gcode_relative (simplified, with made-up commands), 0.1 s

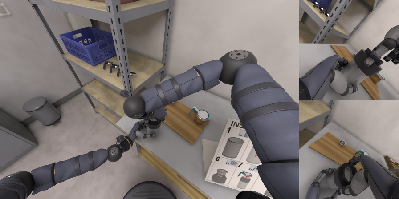R 429 -40 138, 0 0 -100, 61 -79 0, 70, tips 15 3 124, 24 88 125, 6 88 125, -10 43 56, -22 42 51. L 427 -33 50, 12 -98 -19, -99 -12 0, 63, tips 15 -9 124, 21 -87 125, 3 -87 125, -12 -87 122, -28 -82 109. Camera 127 -3 616, 67 -3 -74, -5 -100 0

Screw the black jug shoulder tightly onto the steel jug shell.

T1 G91 G1 X0.1 Y0.1 Z0.0 A-0.3 B0.1 C-9.6 S54.7
T2 G91 G1 X-0.6 Y-0.1 Z-1.0 A-0.1 B0.0 C4.2 S48.4
